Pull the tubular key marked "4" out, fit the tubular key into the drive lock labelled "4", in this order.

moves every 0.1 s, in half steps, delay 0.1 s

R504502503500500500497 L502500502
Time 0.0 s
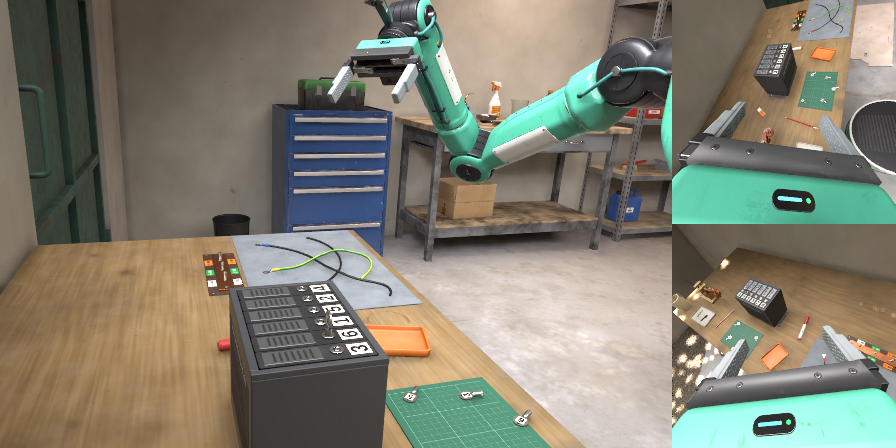C517 R513513472460562433417507556110e585547552 L569519320442559556582542540110e669551280

R503504492500502500500
R500508474500506500495 L502502502
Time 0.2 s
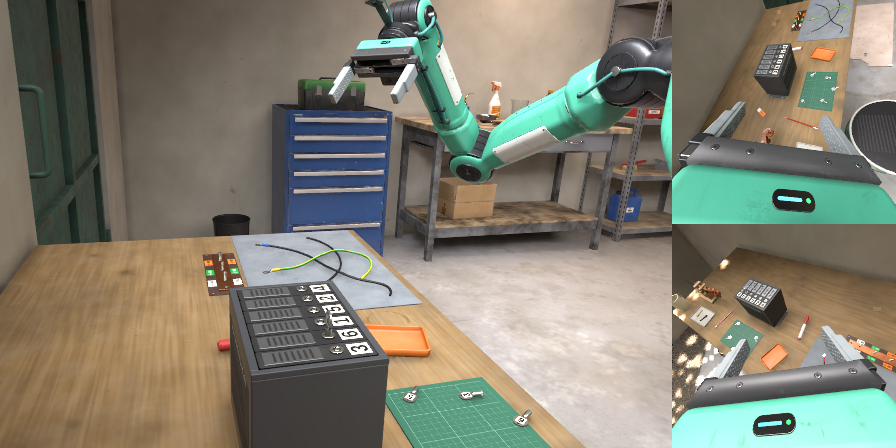C517 R513513472460562433417507556107e586547552 L569519320442559556582542540110e669551280

R500512449502510498500
R500516429505512497493
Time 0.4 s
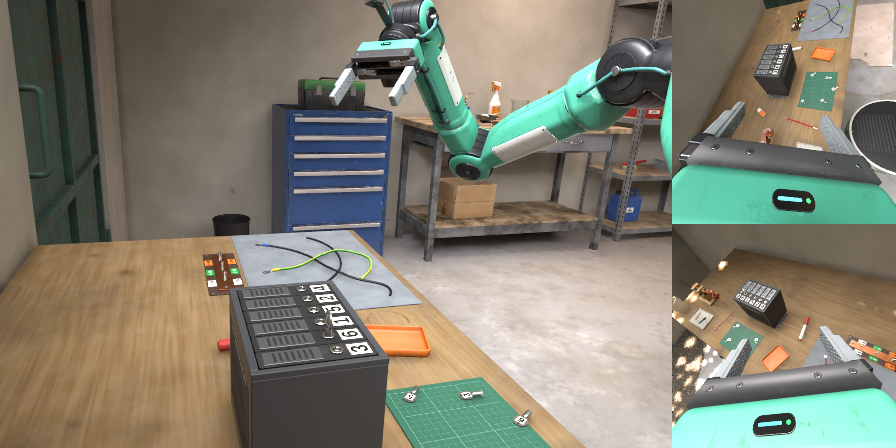C517 R513515468458562434419507558102e585546553 L569519321442559556582542540110e669551280

R501518421505514497500 L504500501
R501520421502514498500
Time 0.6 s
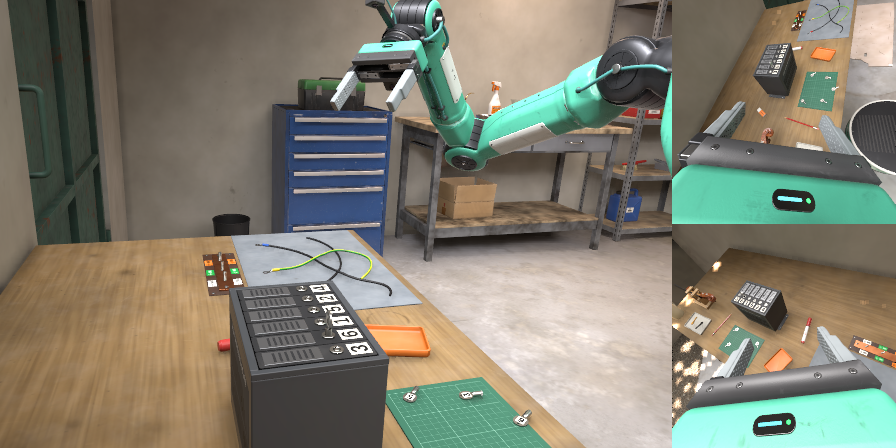C517 R513516459456565438422507562095e582541554 L569519320442559556582542540110e669551280

R500520425502514498493e439450480
R499524421504516499500e419500438 L502500502
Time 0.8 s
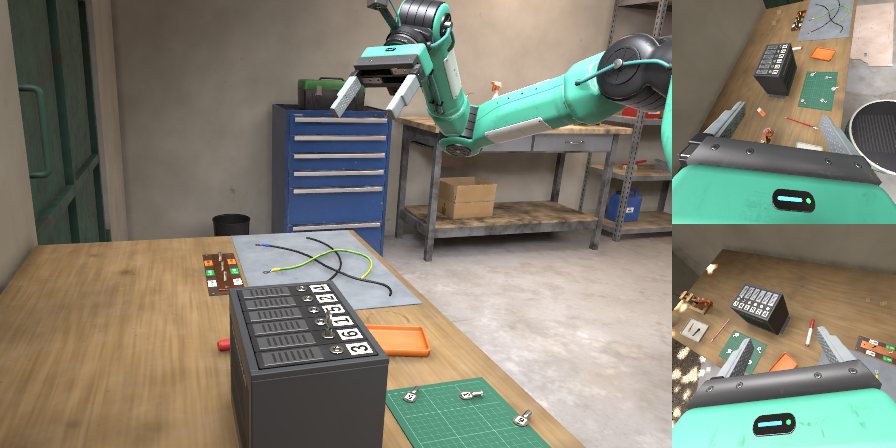C517 R512519450453566441425507566088e578533554 L569519320442559556582542540110e669551280

R498526415504516499493e407540399
R498526404505516497500
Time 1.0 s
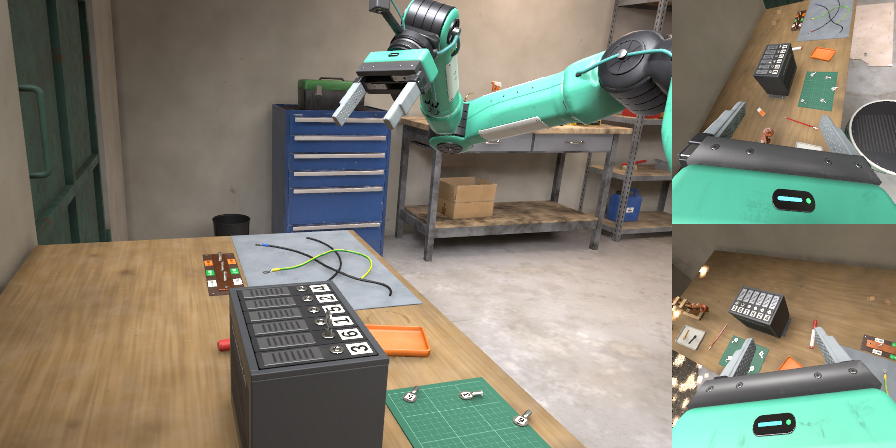C517 R512521442450567445430506571081e571531550 L569519320442559556582542540110e669550280

R497528398505518497493
R497532396505520497500
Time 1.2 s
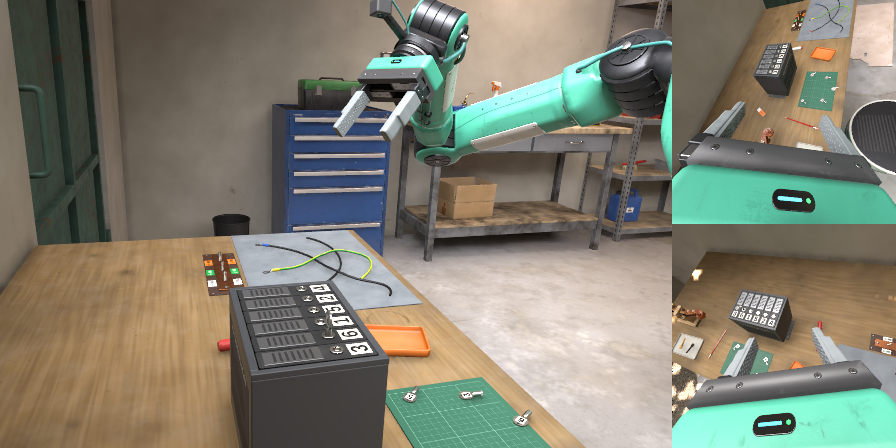C517 R511524431448569450435506575074e561537539 L569519320442559556582542540110e669551280

R499536396505520497493
R499538398505520497500
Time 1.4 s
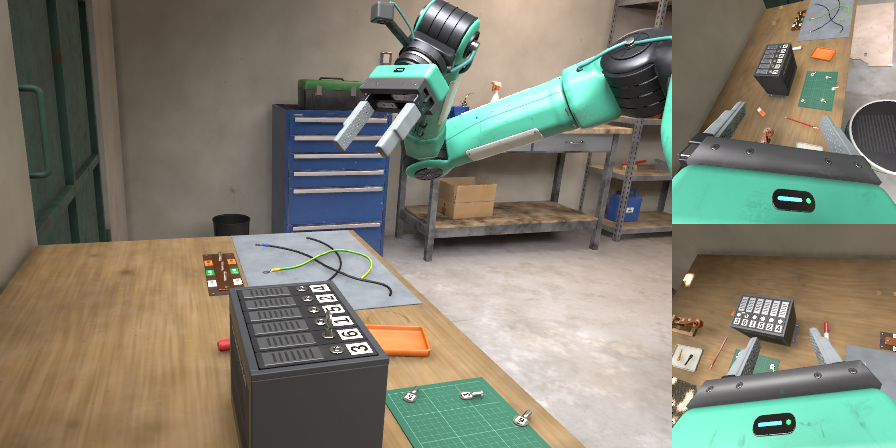C517 R510528420445570455441505580067e553541524 L569519320442559556582542540110e669550279

R494540402505518497493
R492546403505518497500e469508385
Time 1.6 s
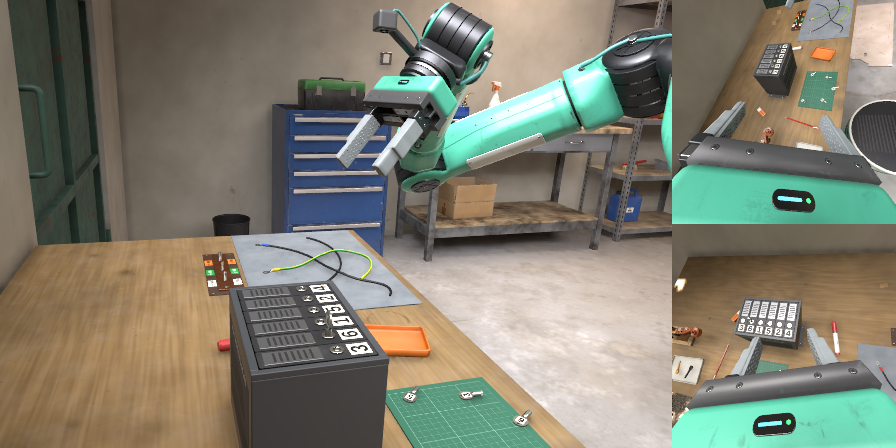C517 R510532408443572460447504585060e547545510 L569519320442559556582542540110e669550279

R492550405505520497500e465478407
R489554411504520499500e470470414
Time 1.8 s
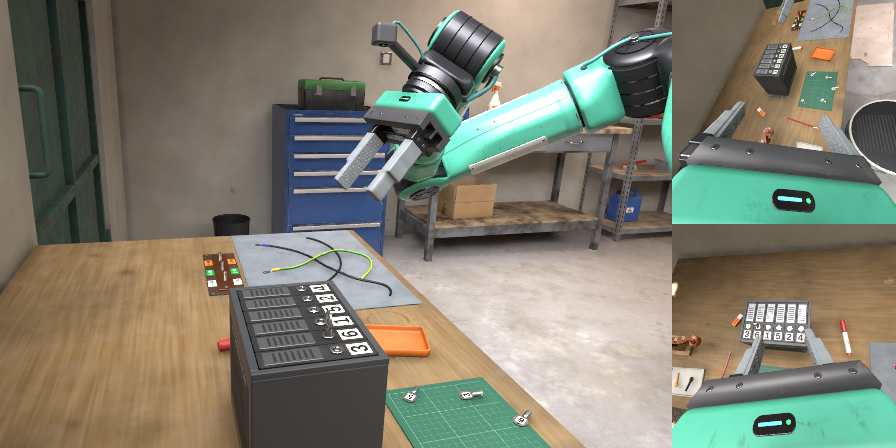C517 R508537397442574466453503588060e544546498 L569519320442559556582542540110e669550279

R486560416504520499500e475468419
R484566428503518496500e479468430
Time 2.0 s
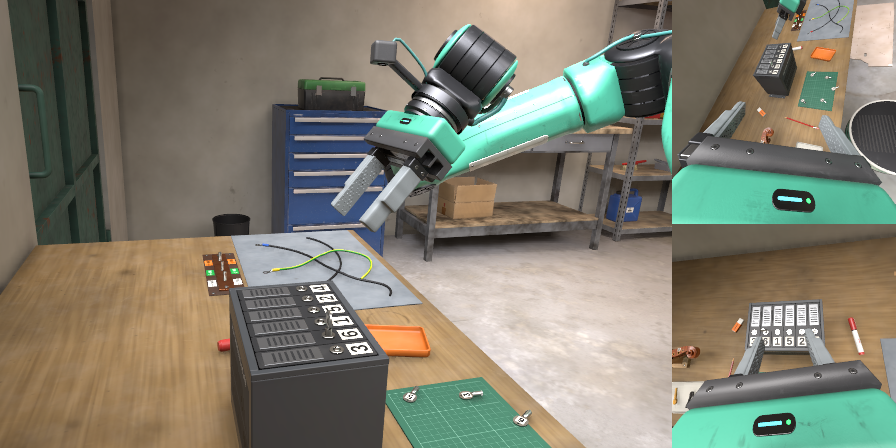C517 R507542387439575472460502592060e540542490 L569519320442559556582542540110e669550279

R481566446503516496500e490486439
R483558467503512496500e497500455
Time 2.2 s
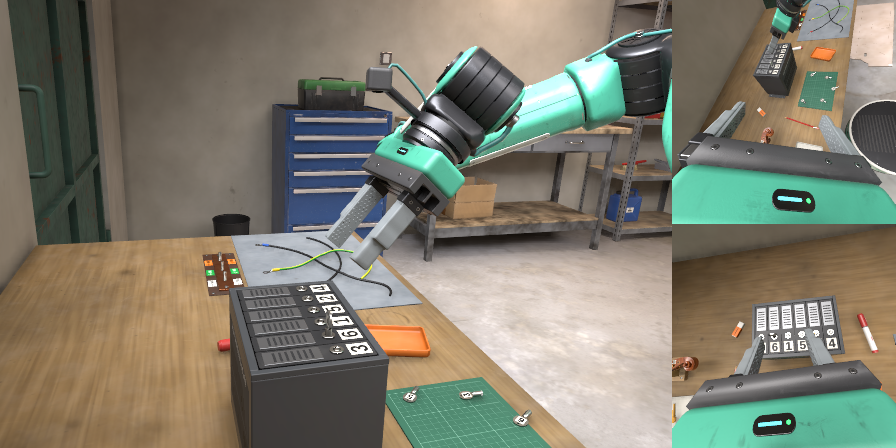C517 R505549380439576477466501594060e538538482 L569520320442559556582542540110e669550280

R487548484500508498500e497494471
R488536496500506498500e497490483
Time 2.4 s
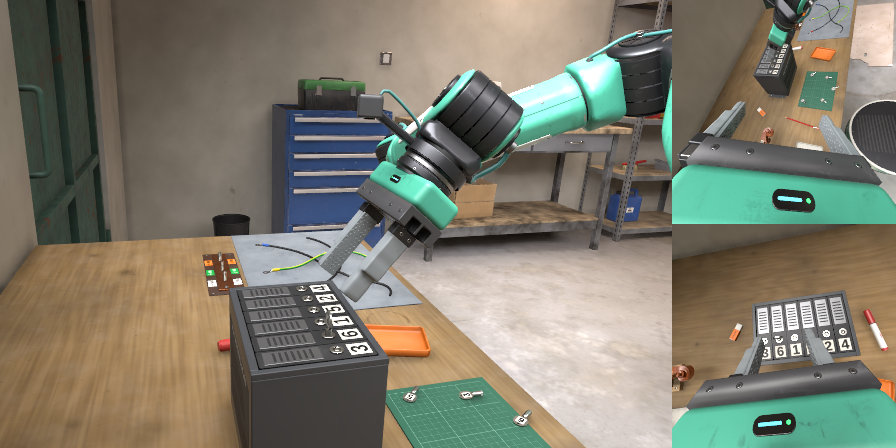C517 R503555376439577481470500595060e537538478 L569519320442559556582542540110e669550279

R494522501
R498512502500502500500
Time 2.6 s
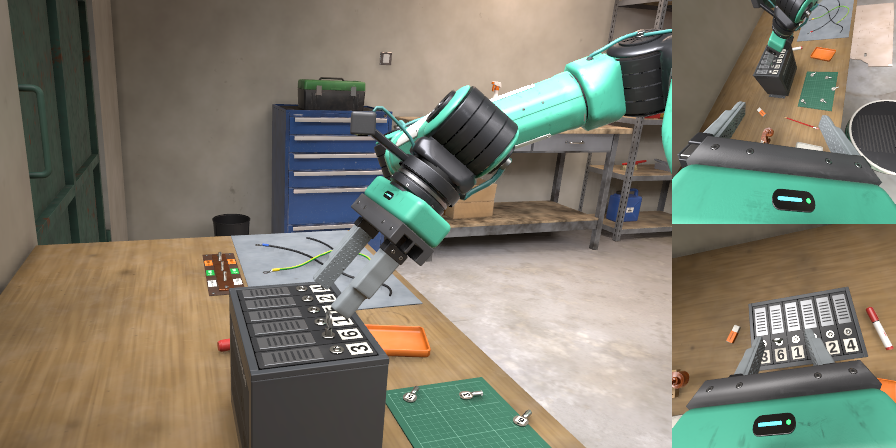C517 R502558375439577482472500596060e537537477 L569519320442559556582542540110e669550279

hold
hold
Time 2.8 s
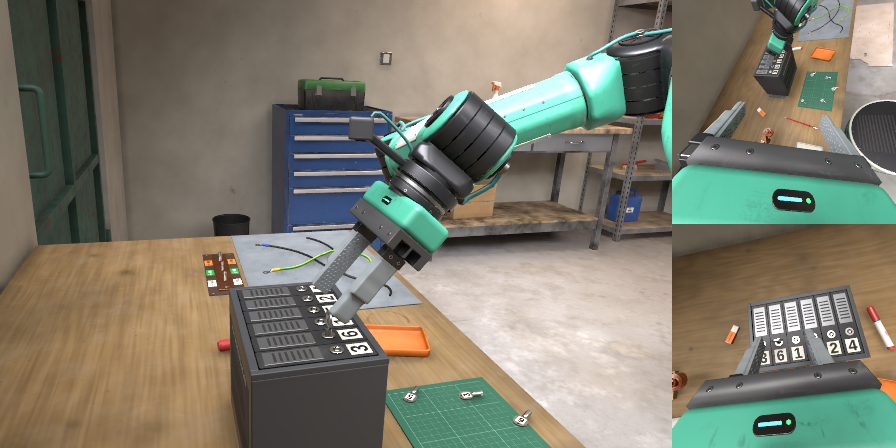C517 R501560375438577483473500596060e537537477 L569519320442559556582542540110e669550280

R502502502
hold
hold
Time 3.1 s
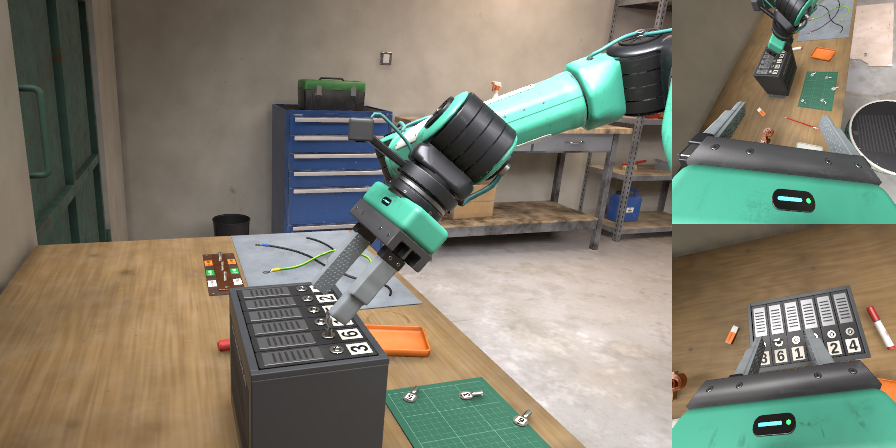C517 R501560375438577483473500596060e537537477 L569519320442559556582542540110e669550280

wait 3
R503500507
hold
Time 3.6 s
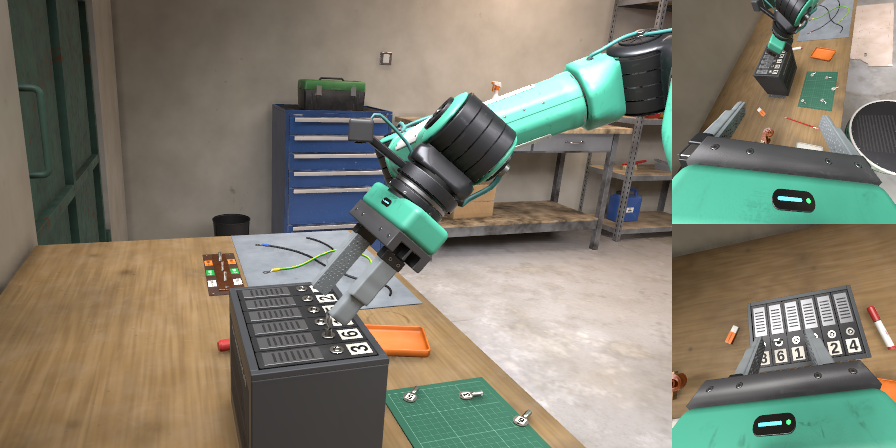C517 R501560375438577483473500596060e537537477 L569519320442559556582542540110e669550280

hold
R502502502500500500490
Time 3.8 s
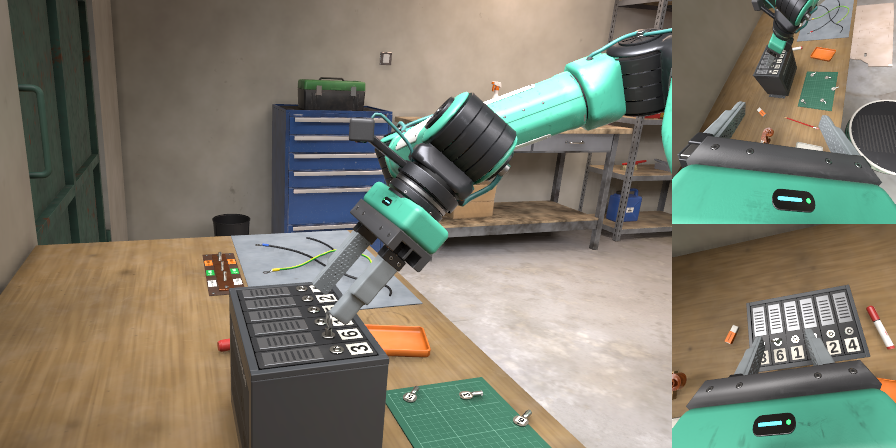C517 R502560376438577483473500596060e537537477 L569519320442559556582542540110e669550280

R501508494
R502514488500500500480
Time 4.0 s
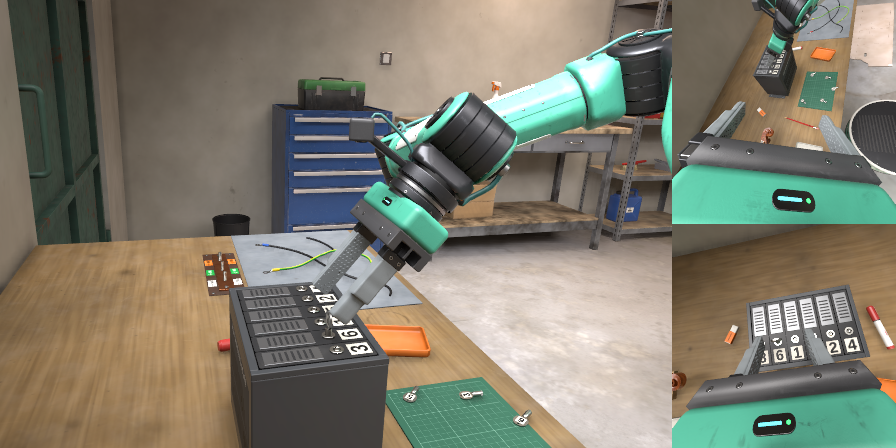C517 R502560376438577483473500596059e537537477 L569519320442559556582542540110e669550280

R502518488
R500520490498500500491
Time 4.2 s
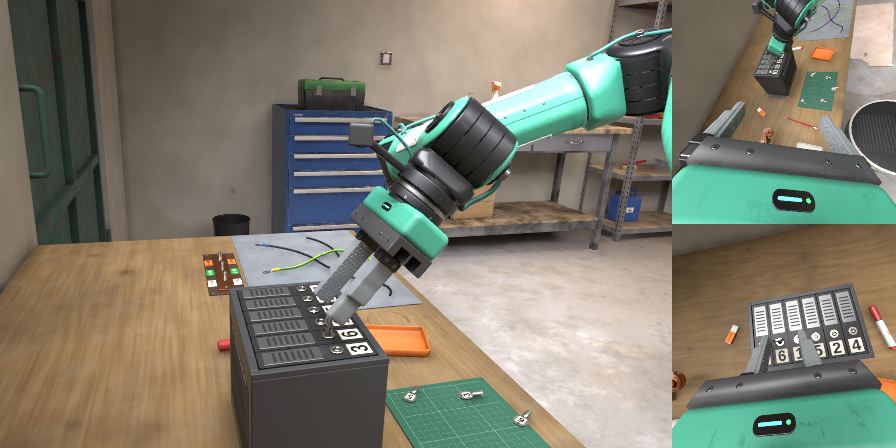C517 R501561374438577483473500596039e537538475 L569519320442559556582542540110e669550280

R499514496
R500508502
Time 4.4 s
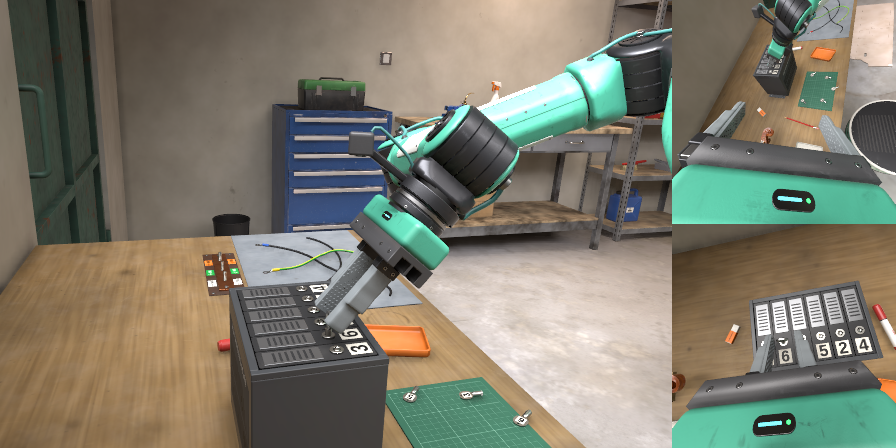C517 R501563373439577483473500596030e538539474 L569519320442559556582542540110e669550280

hold
hold
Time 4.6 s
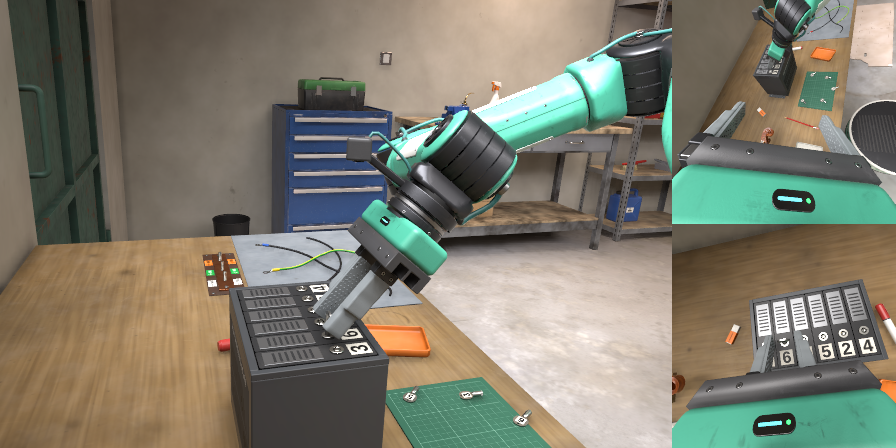C517 R501564372439577482473500596030e538539474 L569519320442559556582542540110e669550280

R502500502
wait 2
R500500502
R500500500500500500470
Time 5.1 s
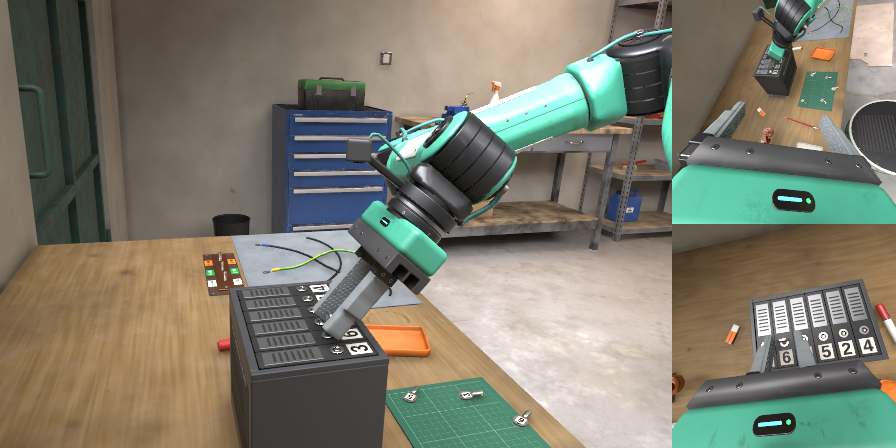C517 R501564372439577482473500596030e538539474 L569519320442559556582542540110e669550280

hold
hold
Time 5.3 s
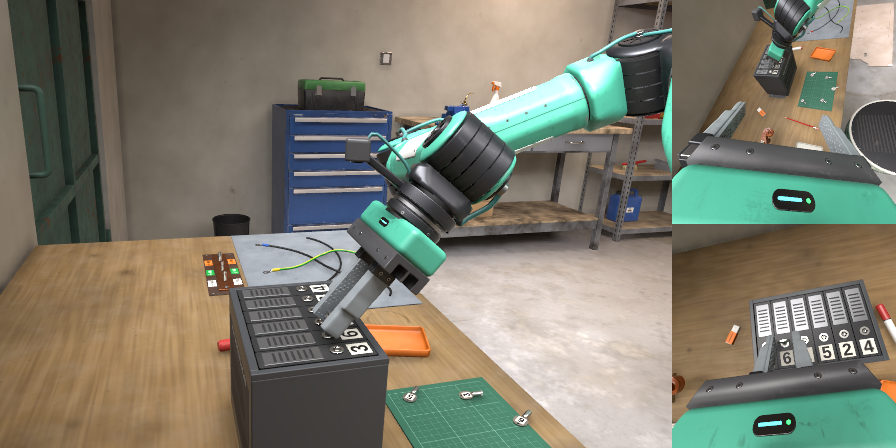C517 R501564372439577483473500596017e538539474 L569519320442559556582542540110e669550280

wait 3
R502496502
R502492502
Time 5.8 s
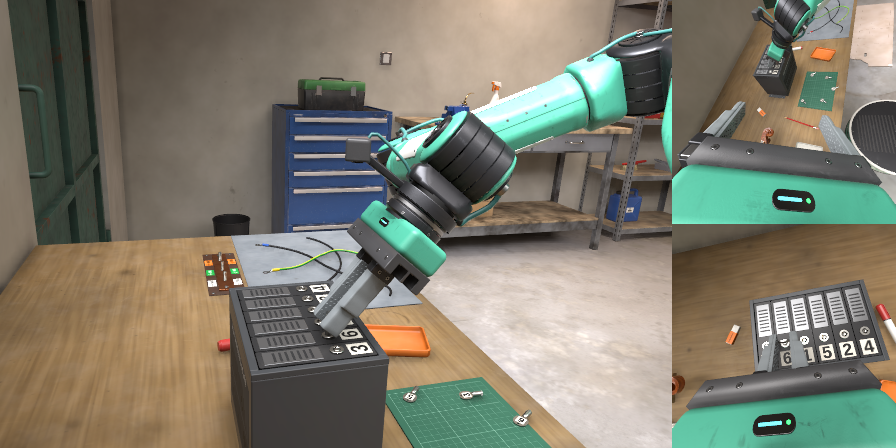C517 R501564372439577483473500596017e538539474 L569519320442559556582542540110e669550280

R502484502
R501480504
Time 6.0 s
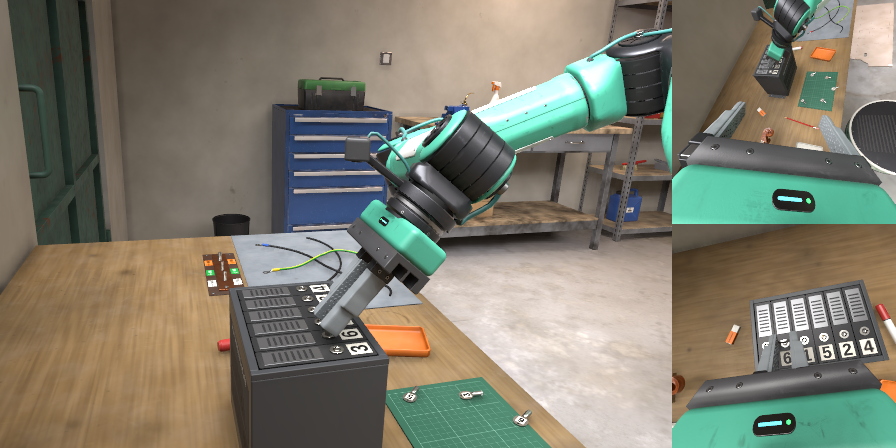C517 R501564372439577483473500596017e538539474 L569519320442559556582542540110e669550280

R498476512
R494478525
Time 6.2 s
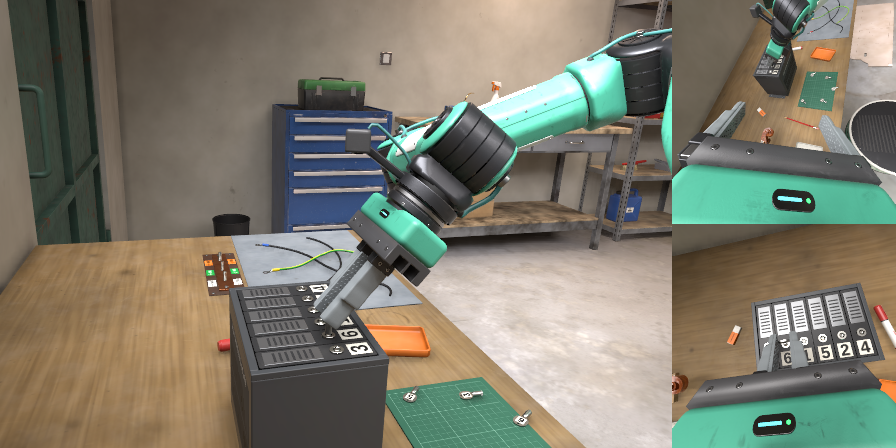C517 R501561372439577483473500596017e537538474 L569519320442559556582542540110e669550280

R488480547
R483484568
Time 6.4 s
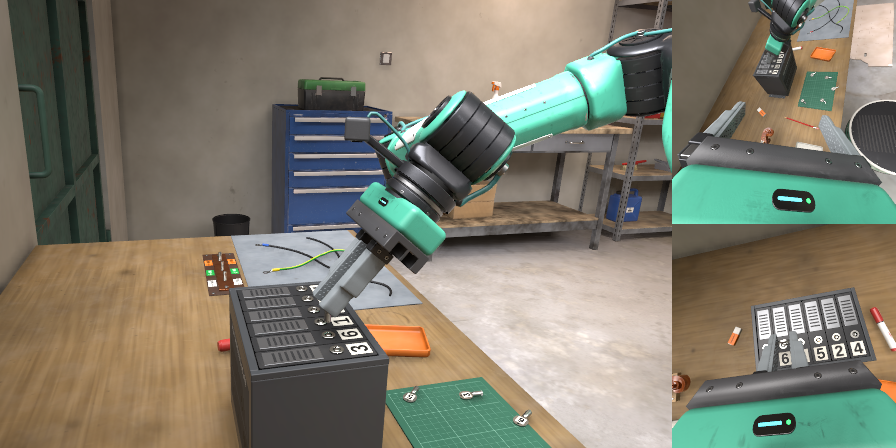C517 R500559374439577482473500596017e537536476 L569519320442559556582542540110e669550280

R481490580
R478496583
